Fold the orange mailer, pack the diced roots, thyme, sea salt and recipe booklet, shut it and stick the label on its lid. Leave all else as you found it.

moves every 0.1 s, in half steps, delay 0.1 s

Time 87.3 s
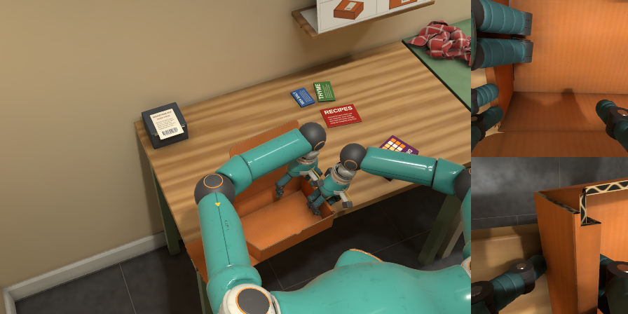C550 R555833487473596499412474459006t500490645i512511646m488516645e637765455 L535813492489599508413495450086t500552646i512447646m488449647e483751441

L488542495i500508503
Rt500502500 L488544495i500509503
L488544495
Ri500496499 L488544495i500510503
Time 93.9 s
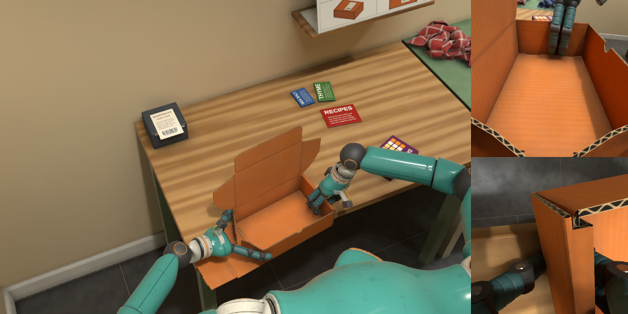C550 R556833487473596499412474459007t500489645i512511647m488517646e637765455 L504825463581530550553500415126t500593634i512408635m488414639e432789365

Rt500503499i500495498m500499500 Lt500487508i500512507m500502500
Lt500480512i500516509m500503500
Rt500504499i500494498m500498500 Li500511506m500506502
Lt500487507m500507503
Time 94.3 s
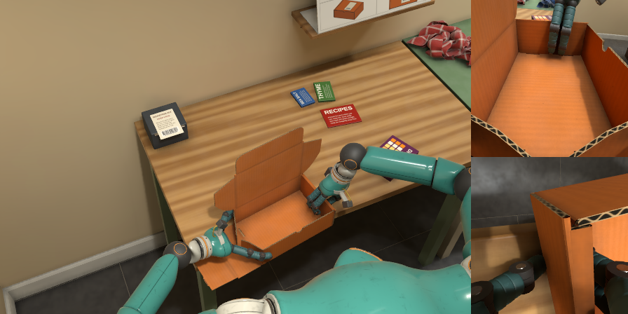C550 R556833487473596499412475459007t500489645i512511646m488516646e637765455 L504825462581530550552500415126t500587637i512414639m488416640e432789365

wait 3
Lt500489506
hold
hold
Rt500502499i500497499
Rt500501500i500499500m500499500
Rt500499500i500501500m500502500
Rt500497500i500503500m500503500
Rt500496500i500504500m500505500
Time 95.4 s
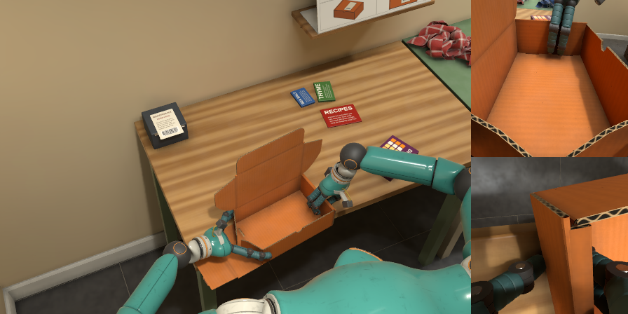C550 R556833487473596499412474459008t500489645i512512647m488516646e637765455 L504825462582530549552500414126t500588637i512415639m488417640e432789365

Rt500490500i500509499m500508500
Rt500482500i500513500m500512501
Rt500481500i500511500m500508501
R502502502t500482501m500503501 Lm500507504
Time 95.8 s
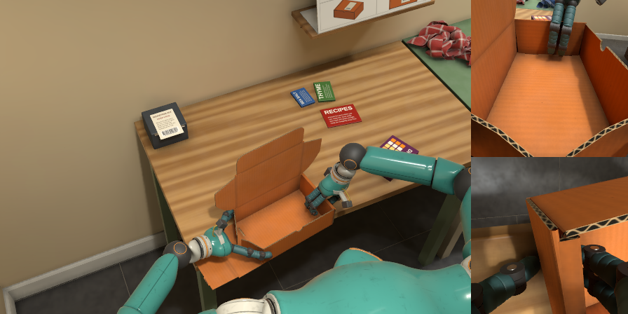C550 R555833487472596498412474459026t500481644i512522646m488525646e637765455 L504825463581530550552500415126t500587638i512415639m488417640e432789365

Rt500485501m500499500
Rt500487502
R504504504
R502502506504494494500
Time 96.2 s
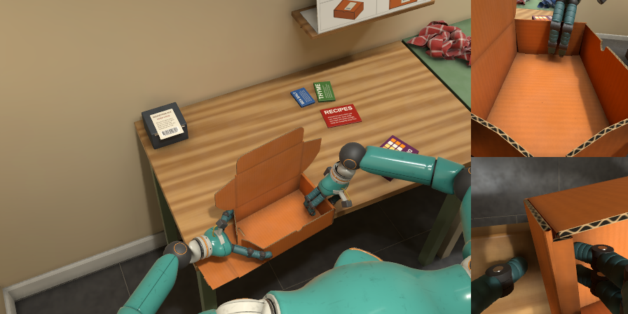C550 R555832487472596498412474459038t500471643i512526647m488526647e637765455 L504825463581530550552500415126t500587638i512415639m488416640e432789365

R498498508509482484500t500492503
R492492510513478475500
R488486510517486471500t500498502
R488484506517496473500t500507500
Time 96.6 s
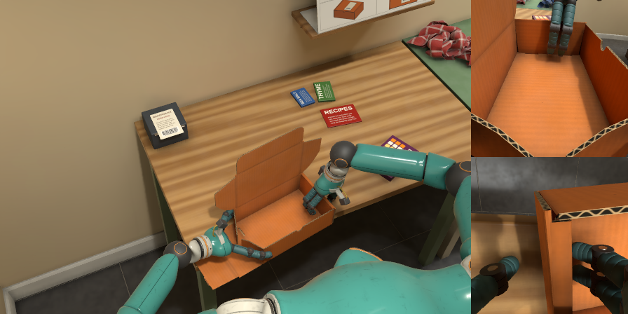C550 R554831489485599502415489448046t500463646i512526647m488526647e632762457 L504825463581530550553500415126t500587638i512415639m488416640e432789365

R494490502509500486500t500509499
Rt500508499
R502500502
hold
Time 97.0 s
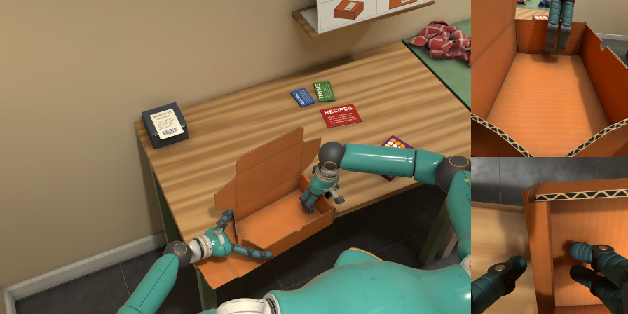C550 R554829489495600508415500447038t500471646i512526647m488526647e625758459 L504825463581530550553500415126t500587638i512415639m488416640e432789365

R498492504500498500500t500501500 Lt500490505m500509504
R492476510
R490458510500498500500
R494446506500498500500
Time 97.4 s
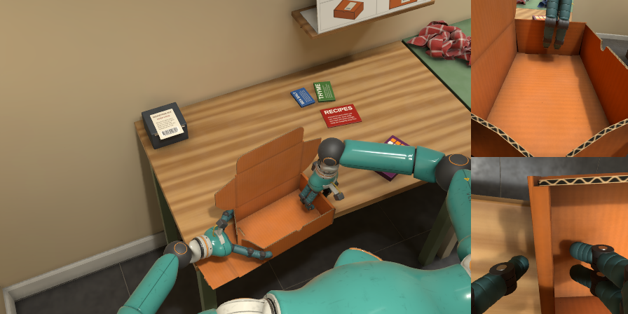C550 R553826491494600508416500446036t500472646i512526647m488526647e625757459 L504825463581530550553500415126t500587638i512415639m488417640e432789365

R500440502
R504444502
R512456507
R527474517
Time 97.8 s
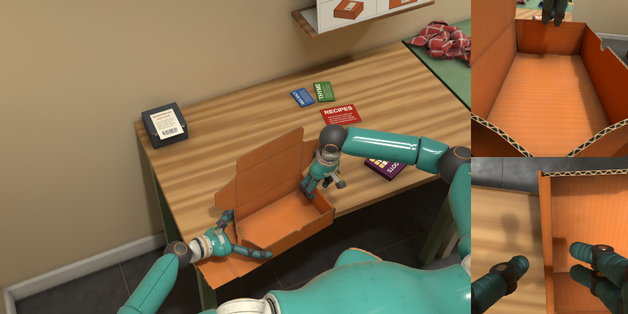C550 R553813492494599509416500446036t500472646i512526647m488526647e625751460 L504825463581530550553500415126t500587638i512415639m488417640e432789365

R529496521
R517516513
R504524504
R500524500
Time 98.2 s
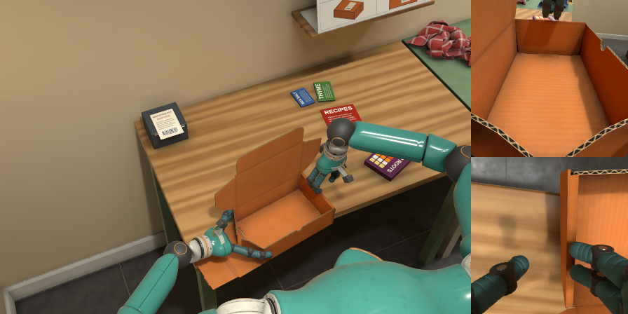C550 R558814495494600508416500446036t500472646i512526647m488526647e629750460 L504825463581530550553500415126t500587638i512415639m488417640e432789365

R502522502
R504526502
R506526502
Ri500502503
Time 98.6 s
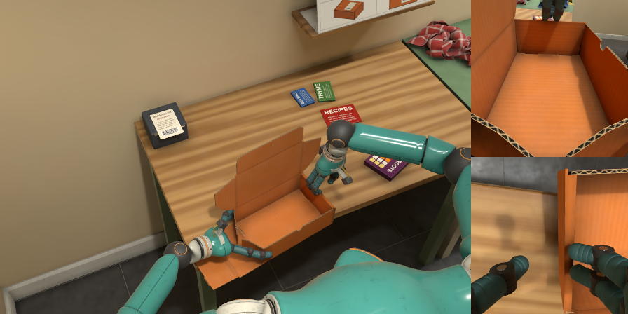C550 R557815494493599508416498445035t500472646i512524644m488526647e628751459 L504825463581530550553500415126t500587638i512415639m488417640e432789365

R508524504i500503504
R508524504
Ri500504505
hold
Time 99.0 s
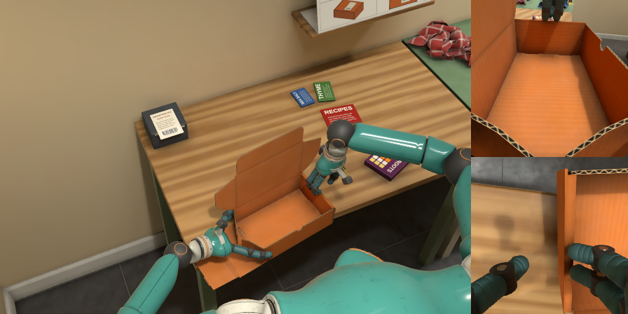C550 R557815494493599507416498445035t500472646i512524644m488526647e629752459 L504825463581530550553500415126t500587638i512415639m488416640e432789365

Ri500505506
hold
hold
Ri500506505
